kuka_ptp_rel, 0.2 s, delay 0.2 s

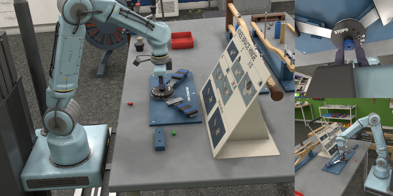R joints 6 11 30 117 -24 63 13, 425 136 859, -1 1 -100, -4 -100 -1, 23. Torso joints 309. Base. Camera 447 -1239 1527, -5 88 -47, 100 1 -9

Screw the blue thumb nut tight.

PTP_REL {A1 -2.91, A2 -0.06, A3 -3.89, A4 -0.30, A5 0.89, A6 -0.17, A7 21.66}
GRIP(13.4)
